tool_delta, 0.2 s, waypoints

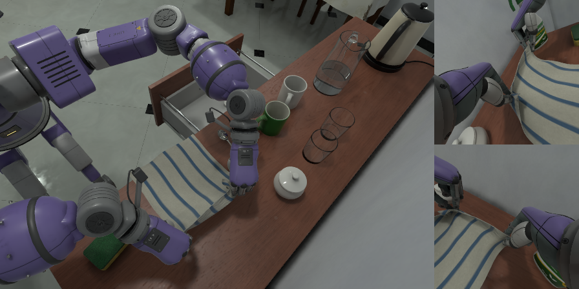R -26 613 121, 21 95 21, 81 -6 -58, 0, tips 12 44 124, 21 52 126, 6 45 63, -10 43 56. L 97 613 239, 3 99 -17, -3 17 99, 0, tips 14 -37 125, 17 -51 125, 7 -45 63, -10 -43 56. Camera 1545, 7 85 52, 100 -8 0

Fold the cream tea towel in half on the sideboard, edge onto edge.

R492532506492495504500t505512496i498486494m500500500r500500500 L479478509500498498500t502487496i502512495m500500500r500501500
